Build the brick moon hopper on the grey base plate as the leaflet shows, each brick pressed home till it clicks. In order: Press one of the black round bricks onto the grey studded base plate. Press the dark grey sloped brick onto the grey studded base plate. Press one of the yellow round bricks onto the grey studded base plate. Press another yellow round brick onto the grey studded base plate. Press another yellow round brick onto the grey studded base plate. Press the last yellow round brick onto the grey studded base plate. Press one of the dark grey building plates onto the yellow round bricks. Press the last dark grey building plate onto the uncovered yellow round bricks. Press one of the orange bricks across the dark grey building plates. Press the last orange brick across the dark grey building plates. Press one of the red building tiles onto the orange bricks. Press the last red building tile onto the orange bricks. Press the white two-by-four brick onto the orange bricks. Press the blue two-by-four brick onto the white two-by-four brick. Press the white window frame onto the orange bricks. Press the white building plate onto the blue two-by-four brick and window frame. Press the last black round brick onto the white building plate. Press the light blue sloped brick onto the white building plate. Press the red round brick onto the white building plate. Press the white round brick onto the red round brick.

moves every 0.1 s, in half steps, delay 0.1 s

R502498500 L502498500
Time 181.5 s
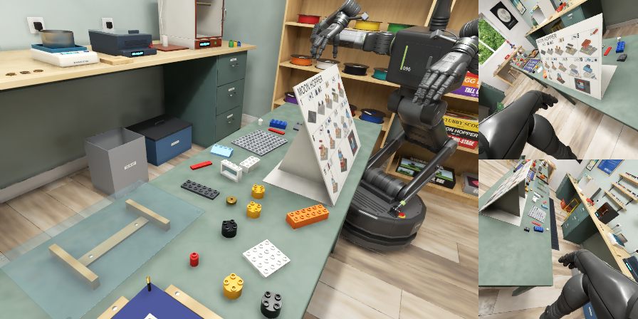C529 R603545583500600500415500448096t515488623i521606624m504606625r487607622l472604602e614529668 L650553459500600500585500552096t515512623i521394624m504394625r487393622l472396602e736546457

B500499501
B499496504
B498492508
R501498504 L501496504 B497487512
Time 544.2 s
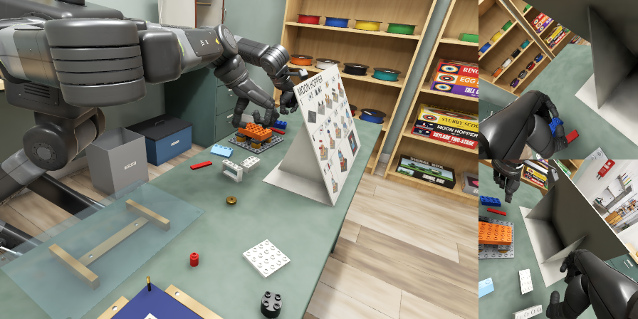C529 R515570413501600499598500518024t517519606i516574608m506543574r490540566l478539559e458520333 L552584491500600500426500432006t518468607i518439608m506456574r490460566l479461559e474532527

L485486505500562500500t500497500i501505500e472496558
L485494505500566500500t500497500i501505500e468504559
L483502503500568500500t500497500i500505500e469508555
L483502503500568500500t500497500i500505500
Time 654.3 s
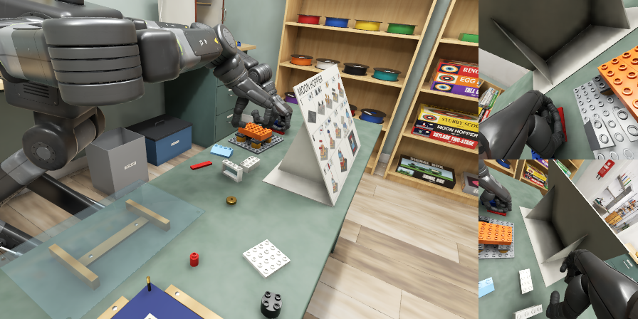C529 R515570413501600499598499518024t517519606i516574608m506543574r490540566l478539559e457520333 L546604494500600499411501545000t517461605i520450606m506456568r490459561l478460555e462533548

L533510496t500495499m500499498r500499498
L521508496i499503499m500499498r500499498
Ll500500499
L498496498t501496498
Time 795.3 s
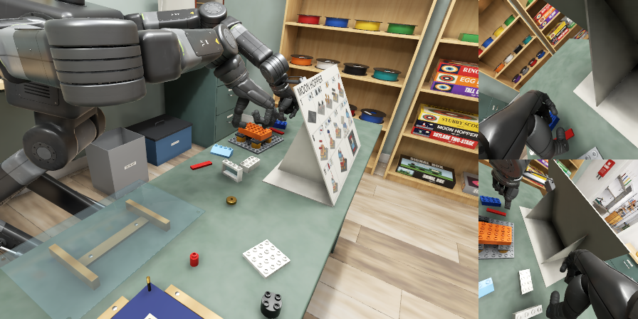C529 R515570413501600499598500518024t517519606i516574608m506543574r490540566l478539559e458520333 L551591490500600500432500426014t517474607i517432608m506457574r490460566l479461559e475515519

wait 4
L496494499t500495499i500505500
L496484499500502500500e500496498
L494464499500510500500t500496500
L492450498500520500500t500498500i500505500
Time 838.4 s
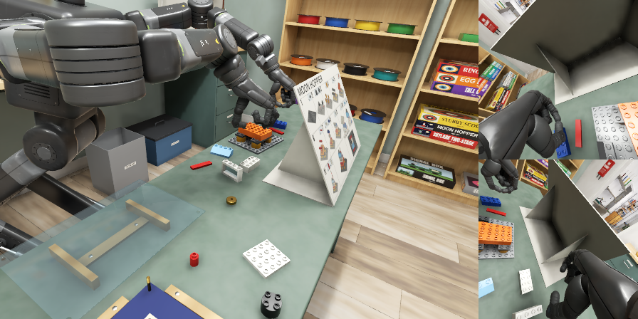C529 R515570413501600499598500518024t517519606i516574608m506543574r490540566l478539559e458520333 L545581493500600500404500527000t518461607i519448608m507457575r490460566l479461559e461510546

L490528500500534500500t500498498i501503498m500500498r500500498l500500499
L492548498500518500500m500500497r500500497l500500498
L494560499m500500497l500500497
L495550497m500500497r500500498
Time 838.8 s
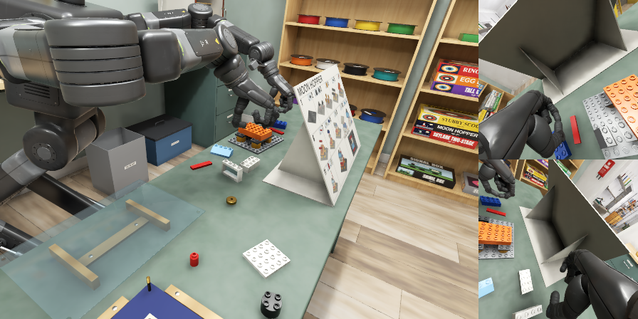C529 R515570413501600499598499518024t517519606i516574608m506543574r490540566l478539559e458520333 L544587494500600500411500546000t518460606i520449608m507457572r491460564l479461558e460516549

L495532497500500500500m500500497r499499498l500499498
Le507512493
Lm500500498
Lr500499499
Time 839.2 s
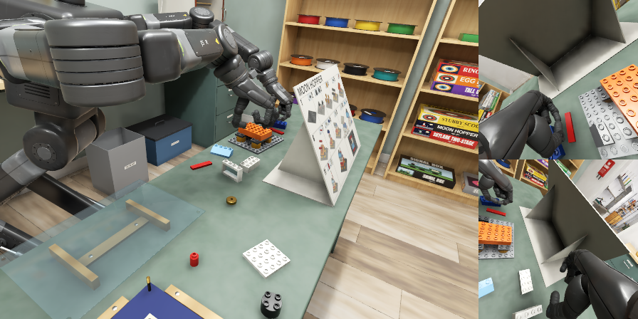C529 R515570413501600499598500518024t517519606i516574608m506543574r490540566l478539559e458520333 L544593494500600500411500547000t518460606i520449608m507457569r490459561l479460555e461519548

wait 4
Li500502499
hold
hold
L495516497
L495530497
L494542499
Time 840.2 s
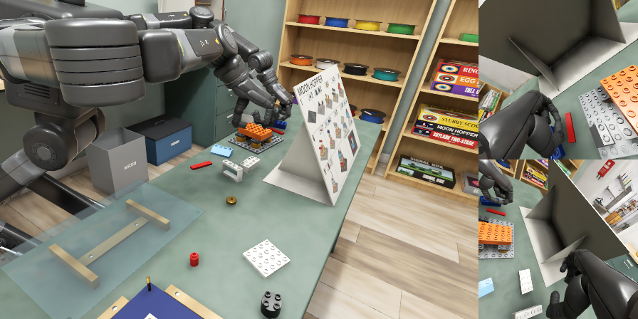C529 R515570413501600499598499518024t517519606i516574608m506543574r490540566l478539559e458520333 L544594494500600500412500547000t518460606i519449608m507457568r490459561l479460555e461519548

L496542497
L495538497
L495530497t500499499i500501499
L495522497
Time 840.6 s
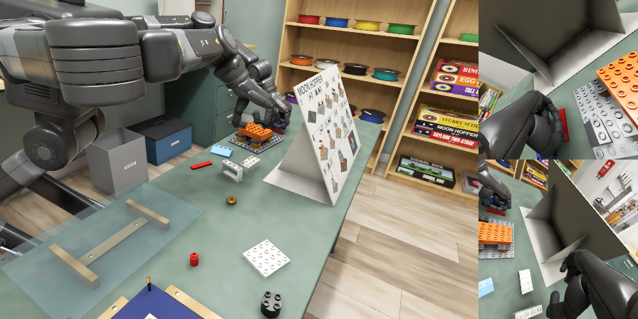C529 R515570413501600499598500518024t517519606i516574608m506543574r490540566l478539559e458520333 L544602494500600500412500547000t518460606i519449608m507457568r490459561l479460555e462523547

L496518497
L501512494
L508512491t500496498i500502499r500500499l500500499e516514479
L522512484m500499498r500499498l500500498
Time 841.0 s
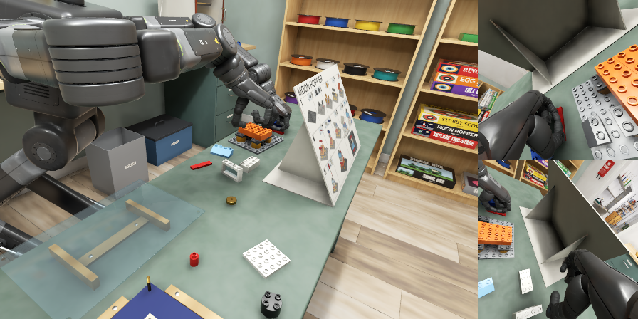C529 R515570413501600499598499518024t517519606i516574608m506543574r490540566l478539559e458520333 L544604494501600499411501546000t517461606i520450606m507457568r490459561l479460555e463525547

L533510480i500502500
L529510479i500503500m500499498r500499498l500499498
L517510485m500500498
hold
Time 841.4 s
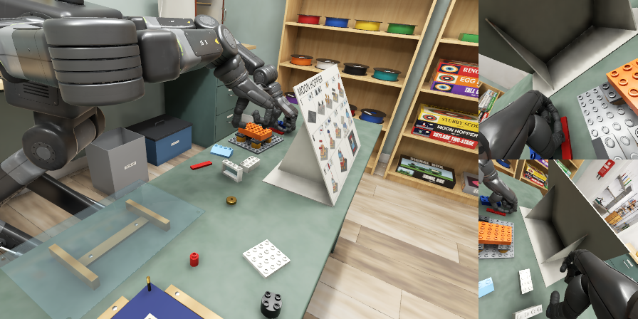C529 R515570413501600499598500518024t517519606i516574608m506543574r490540566l478539559e458520333 L551604491500600499411501547000t517461605i520450606m507455566r490458559l478459553e467526541

L497508495t501496499r500500499
L495498497
L495484497
L495468497t501500500i500498500m500500502r500501502l501501501
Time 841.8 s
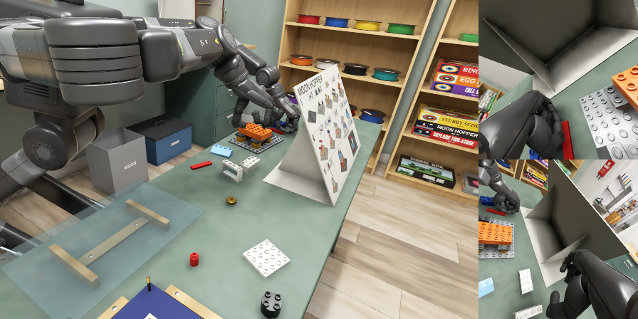C529 R515570413501600499598499518024t517519606i516574608m506543574r490540566l478539559e458520333 L552604490500600500411500546000t517461605i519450607m507456565r490458558l478459552e468527540

L495458497t500507502i499489501m500501505r500501505l501502503
L495470497t500510499i498484500m500502506r500503505l501502506
Lt500511501i498486501m499500507r500501506
Li499492500l500500504
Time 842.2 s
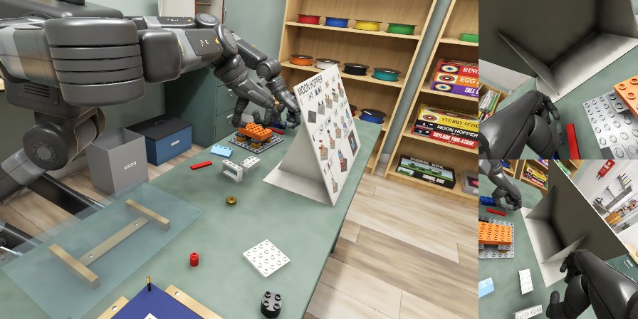C529 R515570413501600499598499518024t517519606i516574608m506543574r490540566l478539559e457520333 L552598490500600500411501547003t517466606i518440608m507457569r490459562l479461556e467524541

L495500497t500504501r500500502l500500502
Lm500500501r500500501
hold
L495496497
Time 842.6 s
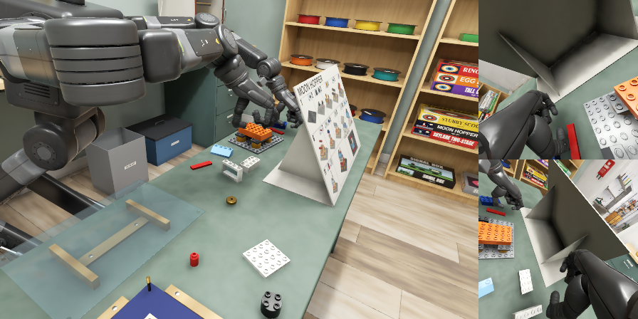C529 R515570413501600499598500518024t517519606i516574608m506543574r490540566l478539559e457520333 L552598490500600500411500547014t518474607i517432608m506456574r490460566l479461559e467524541

L496490497
L496474497500496500500e503492495
L496456497500486500500
L495450497500472500500
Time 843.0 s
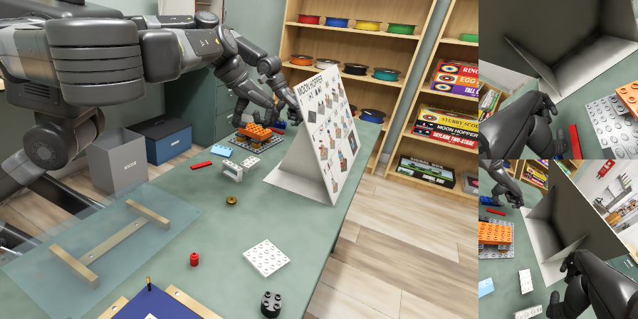C529 R515570413501600499598500518024t517519606i516574608m506543574r490540566l478539559e457520333 L552595490500600500411500545014t518474607i517432608m506456574r490460566l479461560e466522541

L493460496502456500500
L493478496502444500500
L495492497500436500500e516492473
L496500497500432500500e518504469
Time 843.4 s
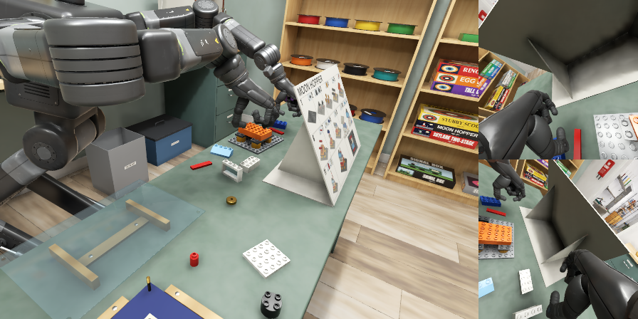C529 R515570413501600499598499518024t517519606i516574608m506543574r490540566l478539559e457520333 L552587490500600500401500515014t518474607i517432608m506456574r490460566l479461560e466513539

L496500497500432500500
L495500497500432500500
L495500497500432500500
L495502497500432500500
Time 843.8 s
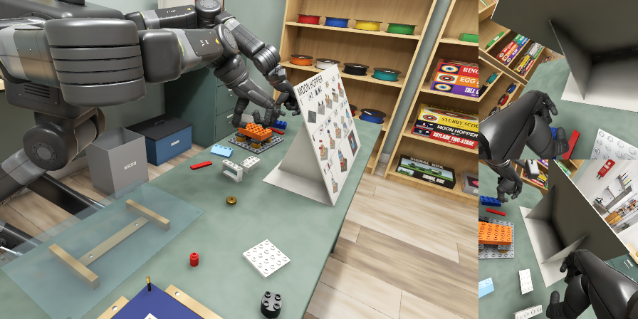C529 R515570413501600499598500518024t517519606i516574608m506543574r490540566l478539559e458520333 L551587490500600500405500468014t518474607i517432608m506456574r490460566l479461560e469512533

L495500497502436500500e526510442
L495502497502446500500
L496502497502458500500
L496508499500474500500
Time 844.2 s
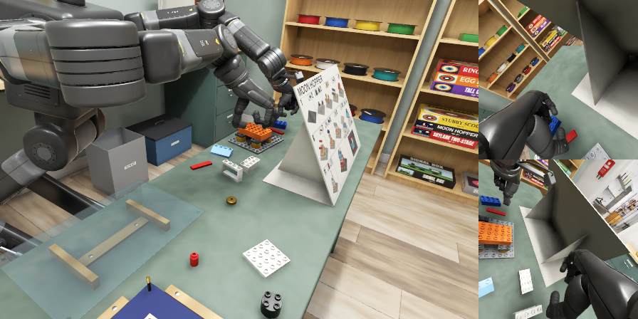C529 R515570413501600499598500518024t517519606i516574608m506543574r490540566l478539559e458520333 L551587490500600500426500433014t518474607i517432608m506456574r490460566l479461560e474512522

L496518499500488500500
L496520499
L496518497
L496510497
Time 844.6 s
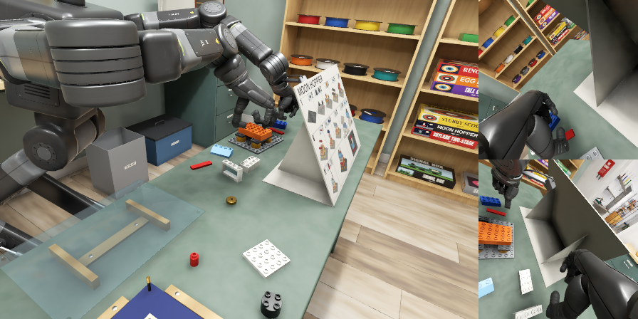C529 R515570413501600499598499518024t517519606i516574608m506543574r490540566l478539559e458520333 L551590490500600500432500427014t518474607i517432608m506456574r490460566l479461560e475514519

hold
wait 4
L496494499t500495500i500505500
L496484499500502500500
L494464499500508500500i500505500
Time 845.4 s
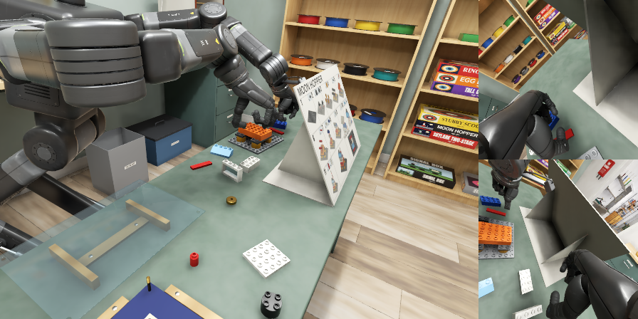C529 R515570413501600499598500518024t517519606i516574608m506543574r490540566l478539559e458520333 L551591490500600500432500427013t518473607i517433608m506457574r490460566l479461560e475515519

L494452501500518500500i501505500e488480522
L491454502500536500500t500499500i501505500e480474537
L487468504500552500500t500498500i501505500
L483486505500562500500t500497500i500505500
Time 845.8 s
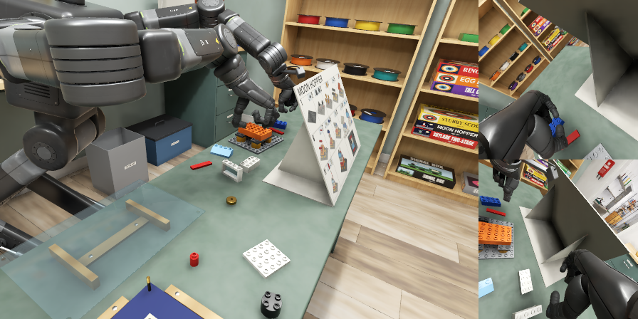C529 R515570413501600499598499518024t517519606i516574608m506543574r490540566l478539559e457520333 L550583491500600500423500436005t518468607i518440608m506457574r490460566l479461560e473509524

L485494505500566500500t500497500i500505500
L485500505500568500500t500497500i500505500
L485500503500568500500t500497499i501505499e473516554
L483502505500566500500t500497499e475514546
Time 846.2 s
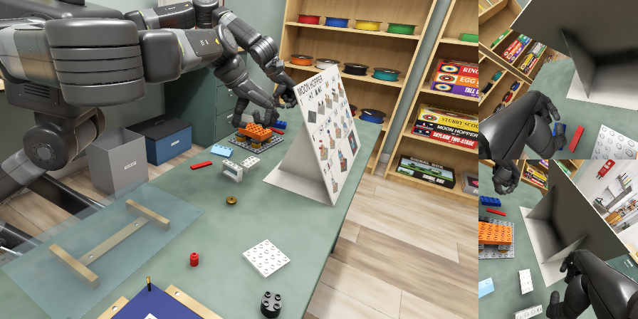C529 R515570413501600499598500518024t517519606i516574608m506543574r490540566l478539559e458520333 L548581492500600500403500476000t518465607i519445608m506457574r490460566l479461560e466509537

L483500505500566500500t500497500
L483500505498566500500t500497500i500501500
L485504503498562500500t500496500
L487514504500548500500t500495500
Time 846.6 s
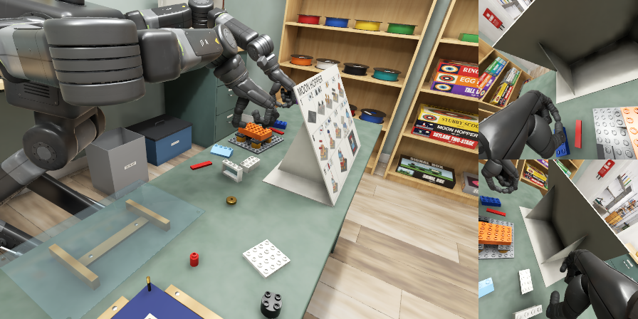C529 R515570413501600499598499518024t517519606i516574608m506543574r490540566l478539559e457520333 L545581493500600500402500522000t518462607i519448608m506457574r490460566l479461560e461511546

L489528502500532500500t500499499i500502499
L490548498500518500500t500498498i500503498m500500498r500500498l500500498
L495558497m500500497r500500497e511536494
L495550497m500500497r500500497l501500497e512524490
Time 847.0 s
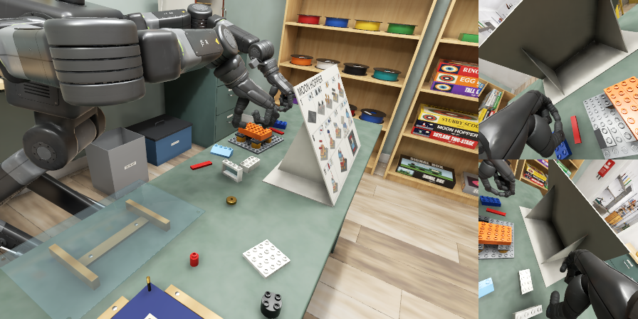C529 R515570413501600499598500518024t517519606i516574608m506543574r490540566l478539559e457520333 L544586494500600499411500546000t517460607i519448608m506457573r490460565l479461559e460517549

L496532497m500500497r500499498l501499498e510520492
Lr500499498l500499498
Lm500500498
Ll500500499
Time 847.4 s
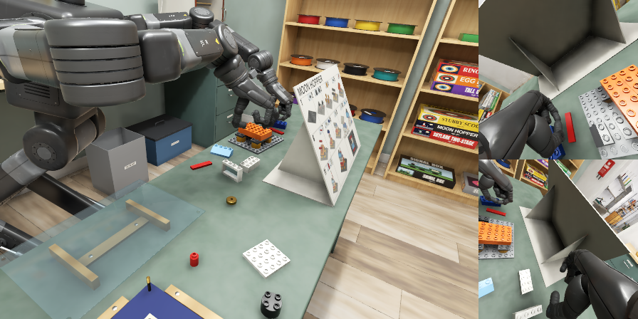C529 R515570413501600499598500518024t517519606i516574608m506543574r490540566l478539559e457520333 L544593494500600500411500546000t517460606i519449607m506457569r490459562l479460556e461519549

hold
hold
L495502497
hold
Lr500500499
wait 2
L496512497
L496526497
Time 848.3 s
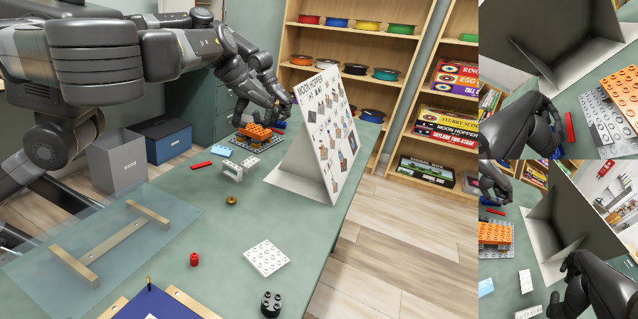C529 R515570413501600499598500518024t517519606i516574608m506543574r490540566l478539559e457520333 L544593494500600499411500546000t517460606i519449607m506457568r490459560l479460555e461519549

L495538497t501499499
L495542497
L495538497t500499499
L495530497
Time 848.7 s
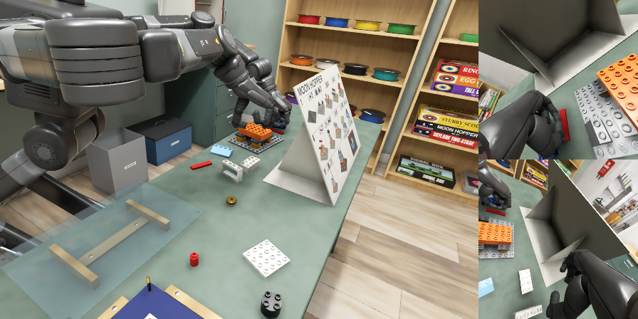C529 R515570413501600499598500518024t517519606i516574608m506543574r490540566l478539559e458520333 L544601494500600499411500546000t518461606i519449607m506457568r490459560l479460555e462523548

L495522497t500498499
L496518497
L501510494i500501499
L508510489t501496498i501502499m500499499l500500499
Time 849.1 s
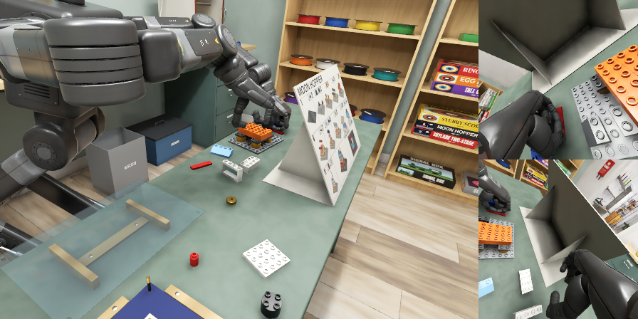C529 R515570413501600499598499518024t517519606i516574608m506543574r490540566l478539559e457520333 L544604494500600499411501546000t517461606i520450606m506457568r490459560l479460555e462525547

L523510484m500499498r499499498l500499498
L533508478m500500497
L528508481t500496499i500503500m500500498e526520462
L517508485m500500498r500499499l500500499
